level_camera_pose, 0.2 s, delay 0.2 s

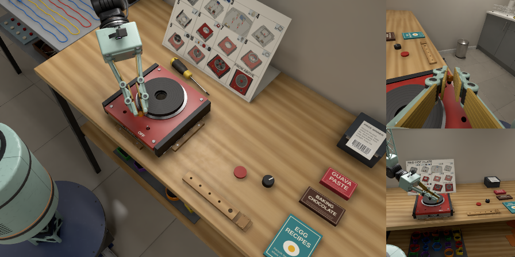R -159 814 605, 29 45 -85, -95 1 -32, 15. Base. Camera 947, 0 84 55, 100 0 0
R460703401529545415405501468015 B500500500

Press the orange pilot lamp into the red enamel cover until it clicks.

R448704411547521414413500452009
